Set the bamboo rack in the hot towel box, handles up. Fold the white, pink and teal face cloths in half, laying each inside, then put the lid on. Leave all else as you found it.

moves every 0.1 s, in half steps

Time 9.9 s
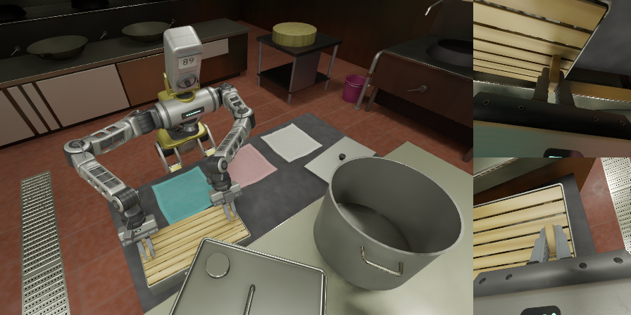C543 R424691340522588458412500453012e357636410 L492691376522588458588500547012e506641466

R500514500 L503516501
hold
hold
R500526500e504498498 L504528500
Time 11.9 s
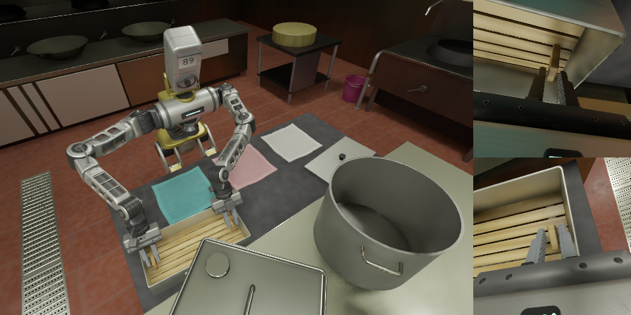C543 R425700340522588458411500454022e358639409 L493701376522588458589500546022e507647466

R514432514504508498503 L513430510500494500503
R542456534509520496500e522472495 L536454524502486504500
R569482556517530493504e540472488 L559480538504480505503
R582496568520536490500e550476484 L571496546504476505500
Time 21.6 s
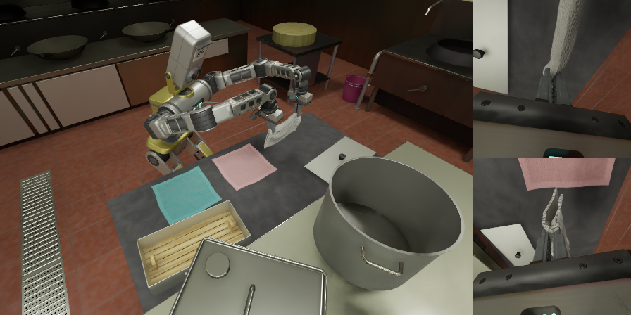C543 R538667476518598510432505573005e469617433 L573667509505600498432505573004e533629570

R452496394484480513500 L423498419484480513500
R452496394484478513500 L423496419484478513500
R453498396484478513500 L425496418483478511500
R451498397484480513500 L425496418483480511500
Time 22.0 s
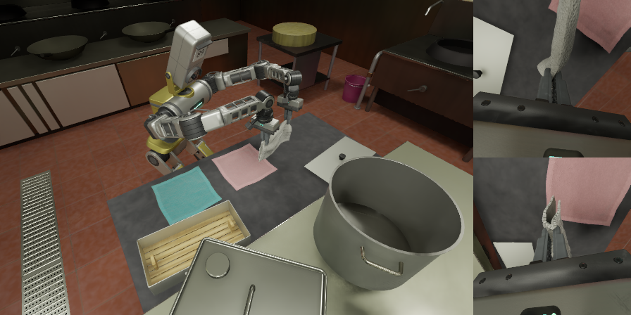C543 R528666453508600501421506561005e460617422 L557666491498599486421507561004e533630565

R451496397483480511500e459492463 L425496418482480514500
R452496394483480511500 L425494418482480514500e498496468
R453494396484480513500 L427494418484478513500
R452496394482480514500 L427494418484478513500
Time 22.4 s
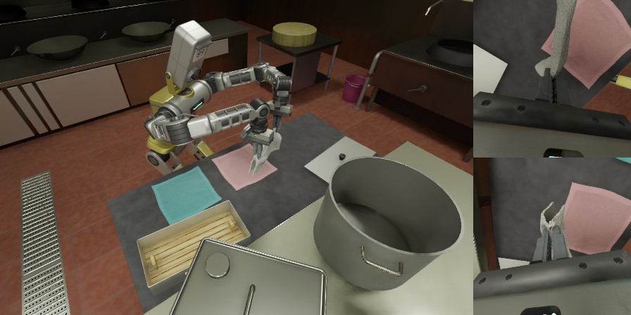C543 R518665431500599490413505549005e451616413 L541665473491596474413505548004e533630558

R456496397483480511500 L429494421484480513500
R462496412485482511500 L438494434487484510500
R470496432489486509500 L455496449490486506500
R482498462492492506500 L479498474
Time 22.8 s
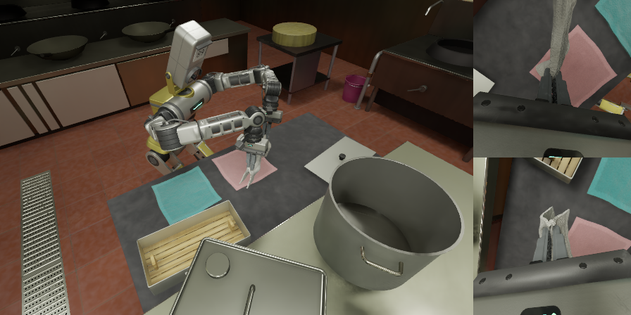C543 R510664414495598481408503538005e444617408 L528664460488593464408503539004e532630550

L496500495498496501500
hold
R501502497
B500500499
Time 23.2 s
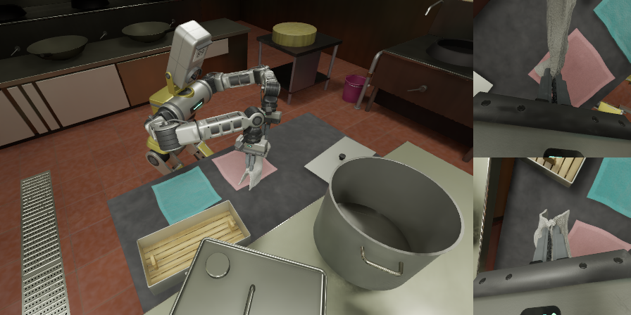C543 R510664414495598480407503537005e443617408 L528664460488592463408503538004e532630550

B499500493
B498500481
L506500504 B496500467
R498502496 L505500502 B495500454
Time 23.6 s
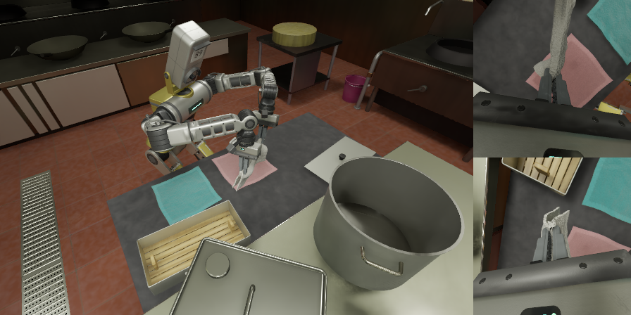C543 R503664410494598480409503542005e436617407 L524664455486592464410503543004e532630545

B493500444
R498500496 B492501435
B492501429
R499500498 L506500504 B492501425
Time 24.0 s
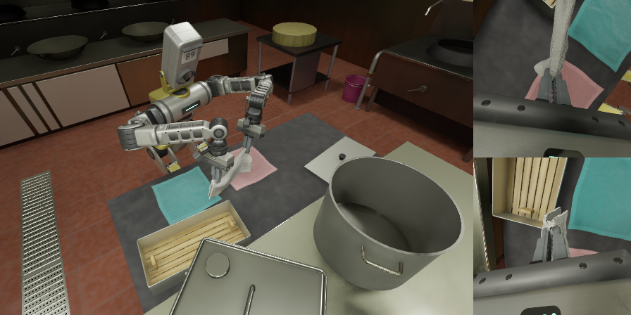C543 R474664397490598482420503560005e412617409 L504664437479592468420503560004e532630526

R499502498 L505500502 B492500424
B491500426
L506500504500502500500 B492500430
B493501437
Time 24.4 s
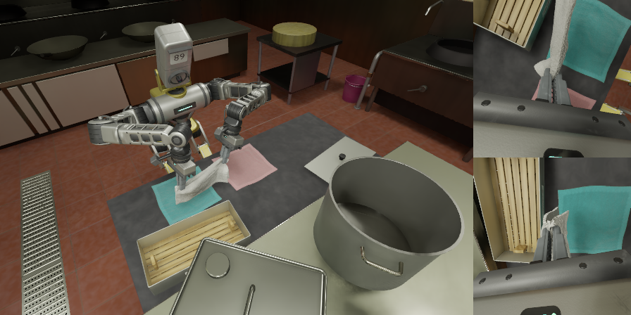C543 R446664392487598484433503574005e384617416 L483664425473592472434503575004e527630504

L510500503 B494501447
B495500458
R502500499 B496500470
L510500503 B498500484
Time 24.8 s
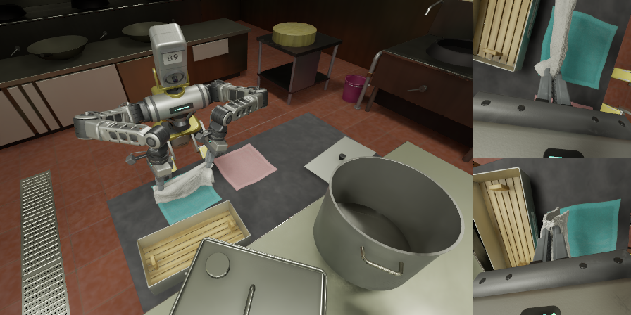C543 R426664391485598486444503583005e368617424 L467664419469592477445503583004e522630492

R504500500 B504500492
R504502498 B517500488
L509502501501500497500 B532499477
L507504497 B541499469
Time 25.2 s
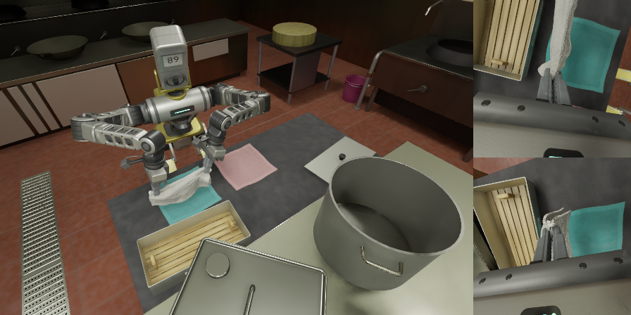C543 R424664383484598487448503585005e367617420 L466664409468592478449503586004e524630482

B540499470
B529500478
L508498503 B513500490
R501498502
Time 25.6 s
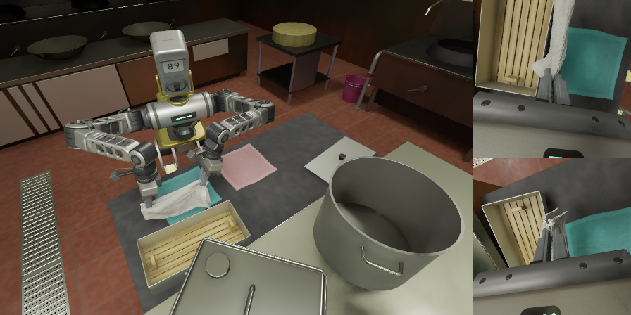C543 R421664373483598488453503588005e366617412 L464664397467592480453503588004e526630463

hold
hold
hold
hold
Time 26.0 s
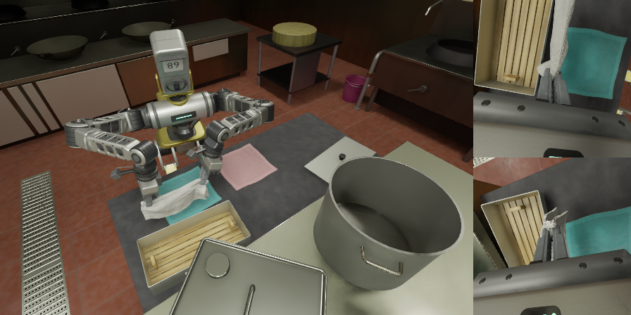C543 R421664374483598488452503588005e366617413 L464664398467592480453503588004e526630464

R514506477497500499500 L514506477497500499500
R530514451492500497500 L528514452494500496500
R535530442490500496500 L537530444491500495500
R531544450489502494500 L536544451489500494500
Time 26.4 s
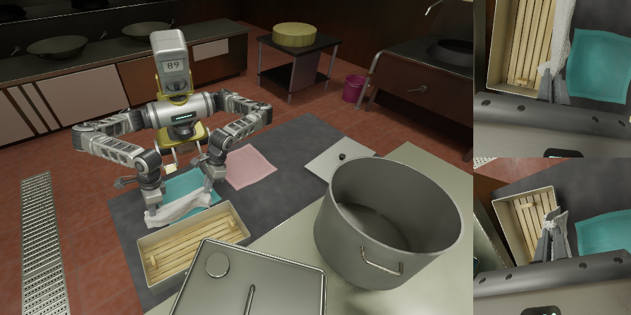C543 R426668365485597483451508587005e371619411 L469668388469592475452508588004e524632462

R521562467491502493500 L524562469489500494500
R512576482491502495500 L516574481491502493500
R512576482490502496500 L516574481491502493500
R518568471490502496500 L521568472491500495500
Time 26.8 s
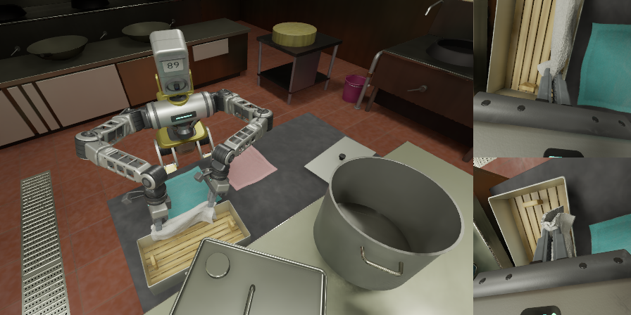C543 R429683360488597477452515587005e372626408 L471683383472591469453515587004e525639461

R524560460491500495500 L527560461491500495500
R528552452491500495500 L532554452492502492500
R530548451491500495500 L533550450491500493500
R528546452491502495500 L533548450491500495500
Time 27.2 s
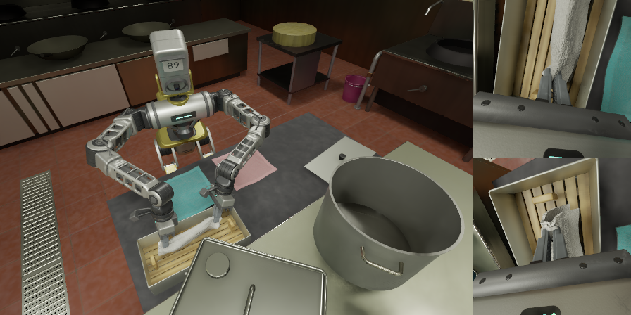C543 R434694350491596473453520586005e379633406 L477694374475590465453521586004e522645458

R526544457491502495500 L529546456491500495500
R523542460491500495500 L527544461493500494500
R522540463491500495500 L526542463493500494500
R520538464492500497500 L523540462493500494500
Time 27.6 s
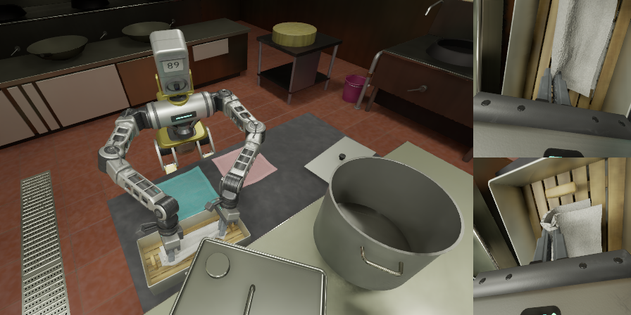C543 R439702343494595468454525585005e387640405 L481702366477589461454525585004e517651455

R518536465492500497500 L522536465491500495500
R516532470494500496525 L518532471494500496526
R509518481 L511518480
R506504493 L503504492
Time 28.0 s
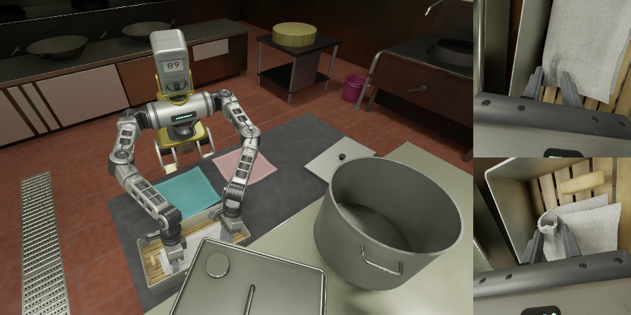C543 R442709337495594465454529584030e393645405 L485708360479588458454529584030e512655453

R502498499
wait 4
L500500500
hold
hold
R500472500 L500474500
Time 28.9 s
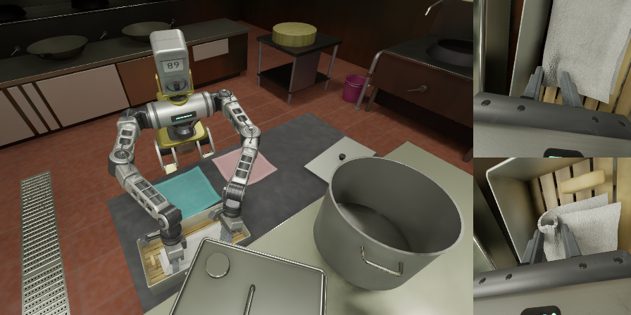C543 R442708337496594465454529584030e393645405 L485708360479588458454529584030e512655453

R500444500 L500446500
R503426507 L502428506
R508432518502500499503 L506432519500500500503
R519454551504498500500e484458504 L517454551504500498500
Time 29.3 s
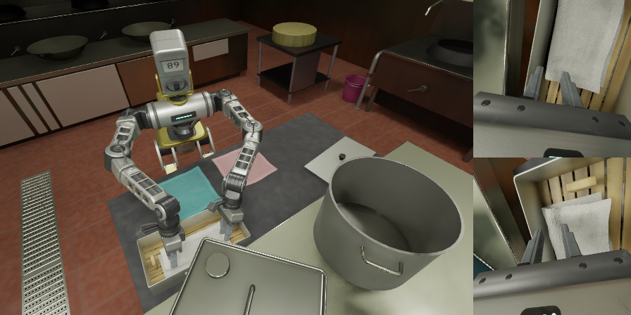C543 R443695338496594465454529584033e392638406 L485695362479588458455529584033e515648454

R530480583508498499500 L528480584508498499500
R535494600508498499500 L536496602508498499500
R536496604510498498505 L535498607508498499505e582480568
R537498606510498498500 L535498607510498498500
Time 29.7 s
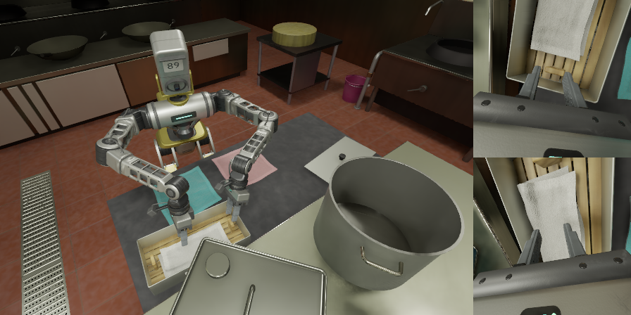C543 R449692355497595469453526584038e387632407 L491692379481590461454527585038e533644467

R538498603510498498503 L535500607510498498503
R538498603510498498500 L535502607510498498500
R538496603510498498503 L534500605510498498503
R536498604509498496500 L534498605512498497500
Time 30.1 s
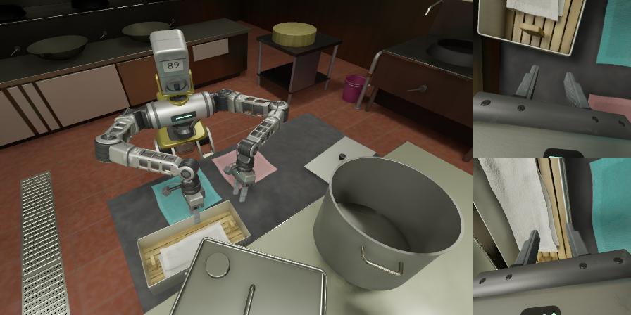C543 R458691380499597477452520585044e388628408 L500692404484593468453521585044e546642483

R536498604509498496500 L535498607512498497503
R538496603510496498500 L535498607510498498500
R538496603508496499505 L537498606510498498500
R536498604508498499500e538486513 L536498604510498498500
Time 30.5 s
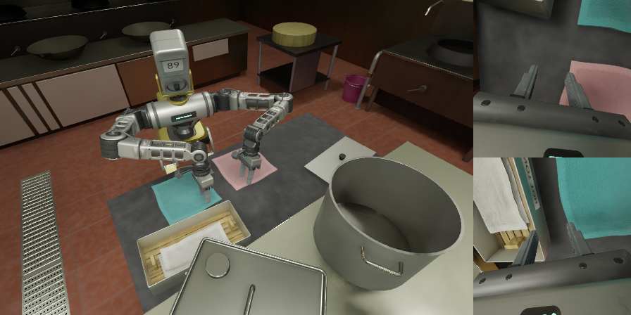C543 R465691400502598482451516585049e393626409 L506691424486595473452517586047e554642502

R536498602510498498503e540488514 L534498605510498498505
R537496601510498498500e543492515 L535498607510498498500
R538496603510498498503e546494518 L535498607511498500503
R536496604510498498500e550494521 L535498607510498498500
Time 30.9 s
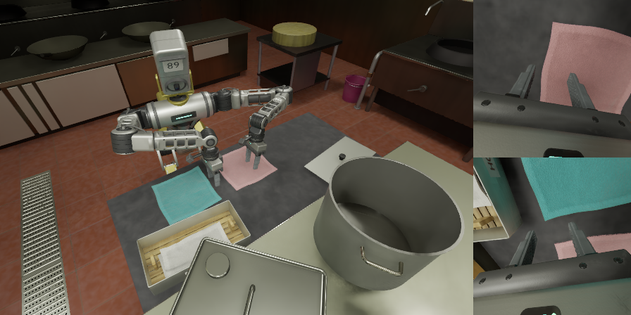C543 R474690425503599489449511586055e403624413 L515690449487597480450511586055e556644523

R536498604509498496500 L535498607510498498503
R538496603509496496500 L534498605510498498500
R537498601508496499505 L536500604510498498500
R535504596510498498500 L534506598510498498500
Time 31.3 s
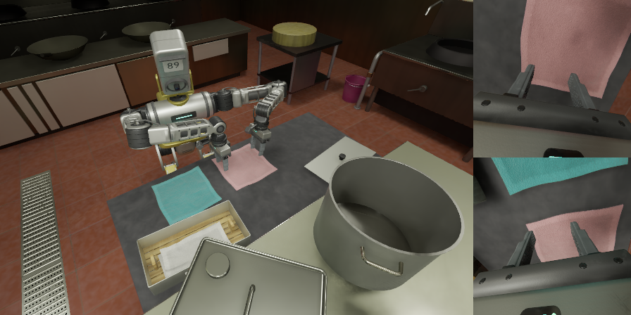C543 R482689447505600496448506585060e415623418 L522690471489598486449507586058e552649546

R529516586509498496500 L530516589512496497500
R521540561509498496500 L520540563512498497500
R513564536508498499500 L511564537510498498503e480512534
R506570515508498499500 L505570517508498499500
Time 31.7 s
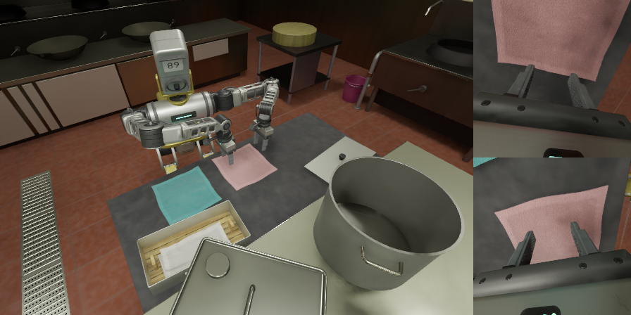C543 R486697461507600502447502585060e423628422 L526698486491599493447502585058e546652560

R500560506506498498500 L503560507
R499536503 L499536503504500498500
hold
L500500500
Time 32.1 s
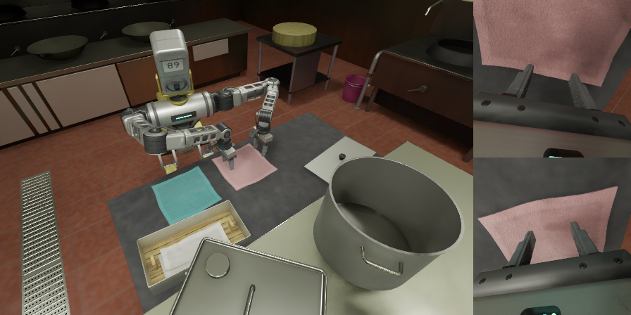C543 R487706462507600505446500584060e424633421 L527707487492600495447499585061e546652560

hold
hold
hold
R491518495 L494516496
R485534491 L491530493
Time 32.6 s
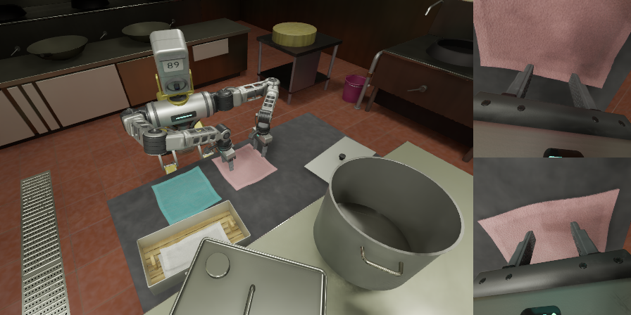C543 R485708461507600505446500584060e424634421 L526709486492600495447500585061e546652559

R487538490 L489534494
R491532495 L492530497
R497528497 L497528499
R499524498500500500488 L500524500498500501487
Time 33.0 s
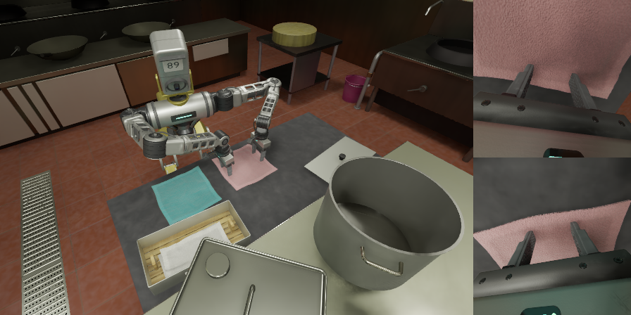C543 R484715460507600505446500584057e423637419 L525715485492600495447500585058e547651557

R500516500 L500516500
R500508500500500500490 L500508500500500500490
R500508500500500500490 L500510500502500499490
R500510500500500500490 L502510499500500500490
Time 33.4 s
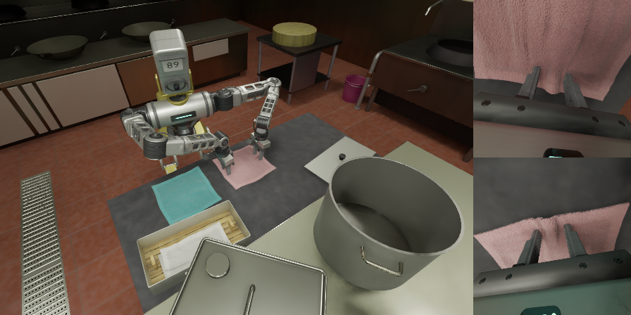C543 R484715460508600505446500584039e423638419 L525716485493600495447500585031e547651557

R500510500501500502490 L502512499500500500490
R500510500501500502490 L502512499500498500490
L502510499500498500490
L501510502501500502490
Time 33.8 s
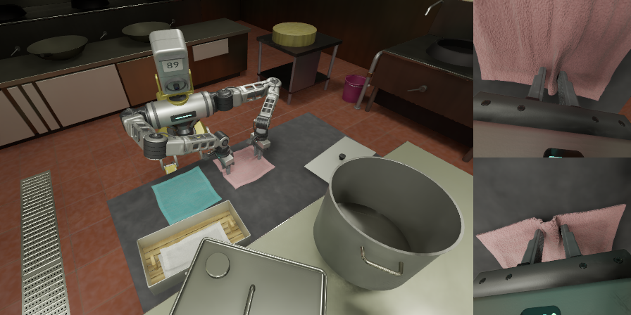C543 R484715460508600505446500584030e423638419 L525716485493600495446500584013e547651557

R500508500500500500490 L501510502501500502490
R500508500500500500490 L501508502500500500494
R500508500500500500490 L501508502500500500494
R500506500501500502490 L502508499
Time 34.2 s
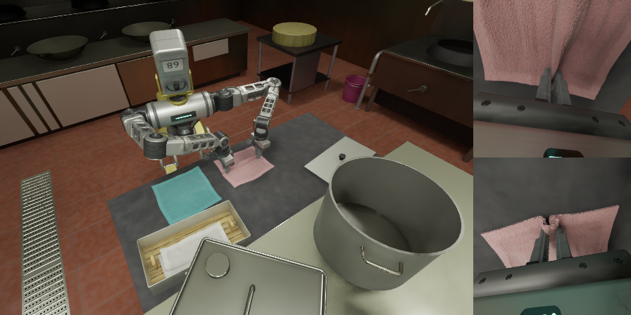C543 R484715460508600505446500584012e423638419 L525716485493600495447500585006e547651557

R499508498501500502494
R500508500500500500494
L502508499500500500490
hold
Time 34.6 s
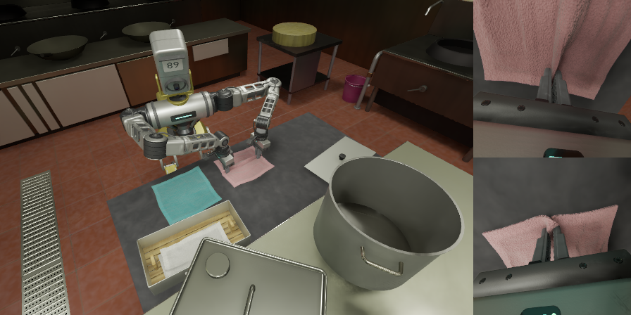C543 R484715460508600504446501584007e423638419 L524716485493600495447500585005e547651557

hold
R498480501 L502480499
R498448501 L502450499
R500418500 L500418500
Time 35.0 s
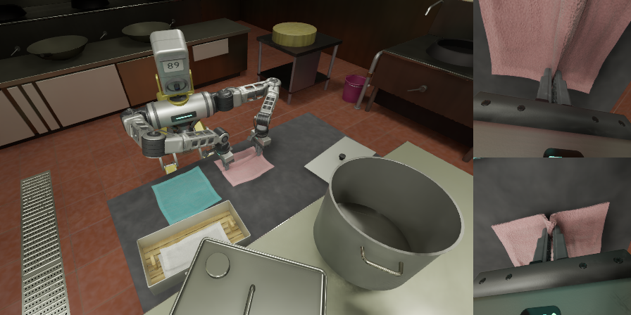C543 R484708460508600505446500584006e422635419 L525708485493600495447500585005e547651558

R500402500 L501400502
R500394500 L501396502e506504489
R499396498500500500490e484448509 L500396500e513502475
R497402493e482452508 L497402493
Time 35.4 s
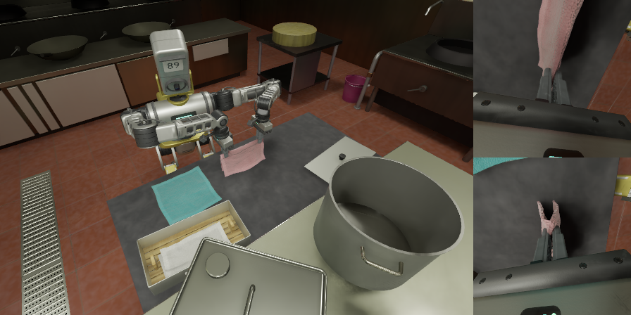C543 R484686460508600505446500584004e418625420 L525686485493600494447501585005e548652556

R492412486e478460505 L492410486
R484426472 L484426472
R477442460500502500500 L479440459500500500500
R467460442 L469458441498502501500
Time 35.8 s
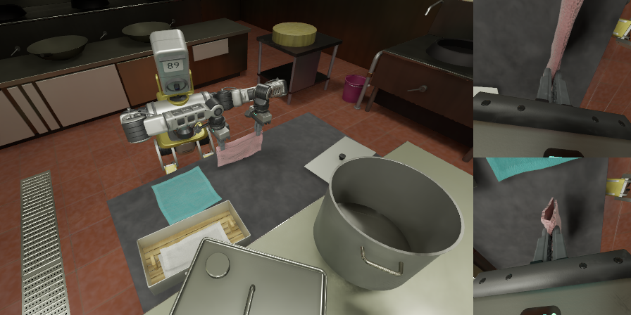C543 R480671453508600505447500585004e412618419 L521671478493600495447501585005e553646543

R460474430498502501500 L462472429
R456486419497502499500 L455486417497502499500
R451494412497502499500 L452494409
R447500409 L450498406497502499500
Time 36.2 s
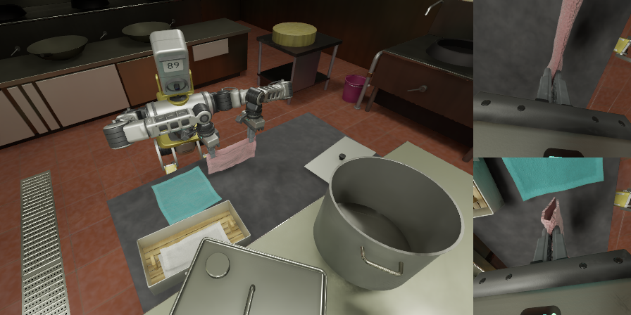C543 R470668435509600503448502585004e398619413 L511668460493600494448502586005e556637522

R450500410496502500500 L450498406497502499500
R450498410 L450498406e479470401
R448496411497502499500 L451498408497502499500
R447498409497504499500 L450496406495502498500
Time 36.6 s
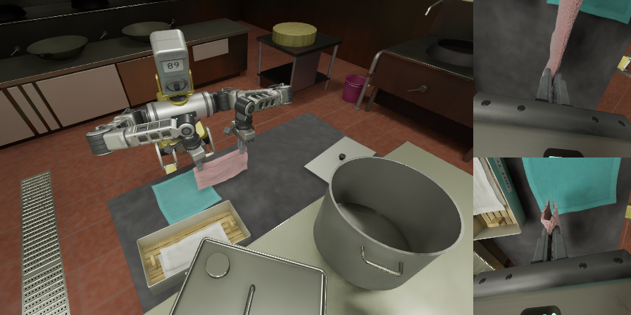C543 R459667416510599502449504586004e384622409 L500667440494600493450503586005e551631500

R449498408e444510495 L450496406
R449498408497502499500e452508498 L452498405496502500500
R450496410 L452498405
R448498411496502500500 L452498405497502497500
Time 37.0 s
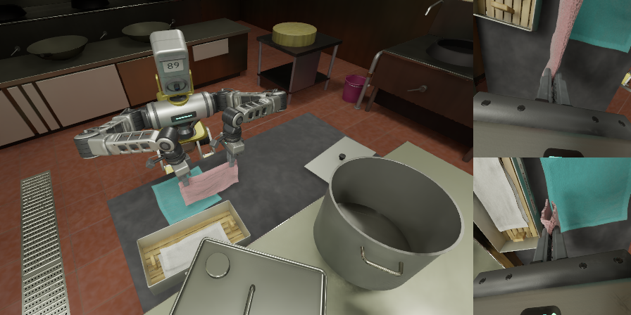C543 R448667396511599500450505587004e373625408 L490667420494599491450505587005e541628481

R450496410 L452496405497502497500
R449496408497502499500 L450498406495502498500
R449498408497504497500 L453498407
R448498411 L452498405497502497500
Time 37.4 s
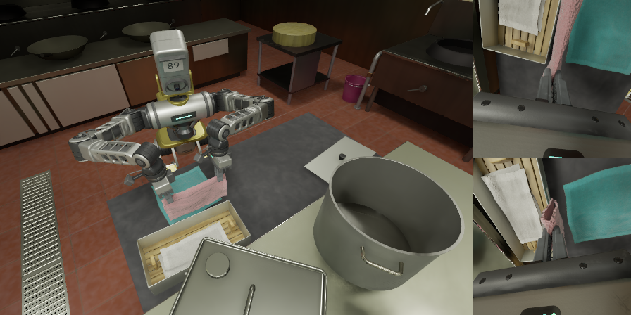C543 R438666379511599499452507587004e367628408 L480666403495599490451507587005e525627465

R452498414496502500500 L456496408497504497500
R459498426 L464498422
R468498444497502499500 L474498442496502500500
R483498470 L486498467
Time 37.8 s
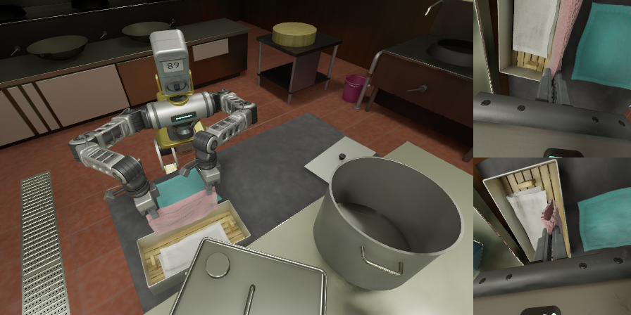C543 R429666364512599497452508588004e367629408 L471666387496599489453508588005e507627455

hold
hold
hold
hold
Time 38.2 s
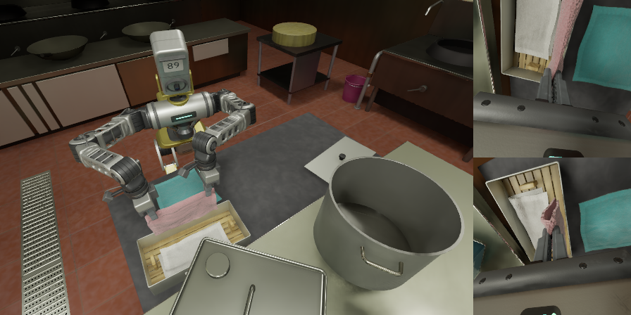C543 R429666362512599497453509588004e367629408 L471665385496599488453509588005e506627454

hold
R502528499497500497500 L501528497497500497500
R503556497494500496500 L502556495494500496500
R504574490492502497500e480526498 L506574489492500497500
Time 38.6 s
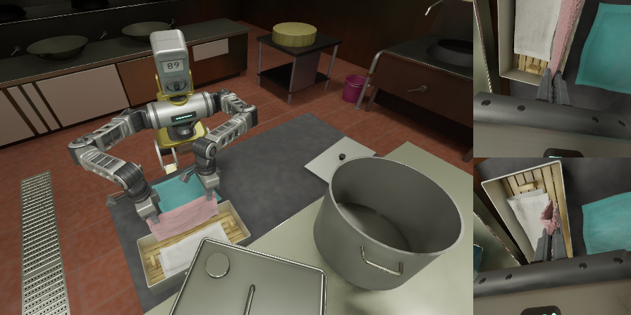C543 R429674362514599494453512587004e365632408 L471673384498599485453512588005e508629454

R509572481491502495500 L512574482490500496500
R518564469491500495500 L519566468491500495500
R525558455491500495500 L523556456491500495500
R529552449490500496500 L527552450491500495500
